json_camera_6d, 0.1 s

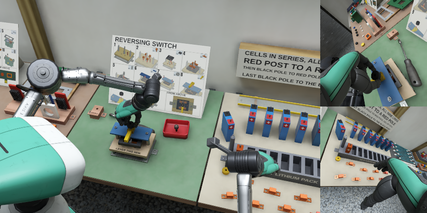R 262 206 1008, 5 72 69, 68 -53 50, 96, tips 15 -12 123, 21 106 124, 4 106 125, -13 107 122, -28 104 102. L -110 62 1298, 5 72 69, 95 17 -25, 13, tips 15 -27 124, 16 -65 125, 7 -45 62, -10 -43 56, -22 -41 51. Base. Camera 1926, -5 -72 -69
{"right": {"position": [0.262, 0.206, 1.008], "rotation": [-0.728, -0.447, 0.520, 0.684, -0.529, 0.503], "gripper": 0.096, "thumb": [0.015, -0.012, 0.123], "index": [0.021, 0.106, 0.124], "middle": [0.004, 0.106, 0.125], "ring": [-0.013, 0.107, 0.122], "little": [-0.028, 0.104, 0.102]}, "left": {"position": [-0.110, 0.062, 1.298], "rotation": [0.302, -0.671, 0.677, 0.952, 0.174, -0.252], "gripper": 0.013, "thumb": [0.015, -0.027, 0.124], "index": [0.016, -0.065, 0.125], "middle": [0.007, -0.045, 0.062], "ring": [-0.010, -0.043, 0.056], "little": [-0.022, -0.041, 0.051]}, "base": [0.000, 0.000, 0.000]}

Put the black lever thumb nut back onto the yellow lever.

{"right": {"position": [0.262, 0.206, 1.007], "rotation": [-0.728, -0.447, 0.520, 0.684, -0.529, 0.502], "gripper": 0.096, "thumb": [0.015, -0.012, 0.123], "index": [0.021, 0.106, 0.124], "middle": [0.004, 0.106, 0.125], "ring": [-0.013, 0.107, 0.122], "little": [-0.028, 0.104, 0.102]}, "left": {"position": [-0.110, 0.063, 1.299], "rotation": [0.407, -0.647, 0.645, 0.912, 0.249, -0.327], "gripper": 0.000, "thumb": [0.016, -0.037, 0.122], "index": [0.017, -0.054, 0.122], "middle": [0.007, -0.045, 0.063], "ring": [-0.011, -0.044, 0.055], "little": [-0.021, -0.041, 0.051]}, "base": [0.000, 0.000, 0.000]}
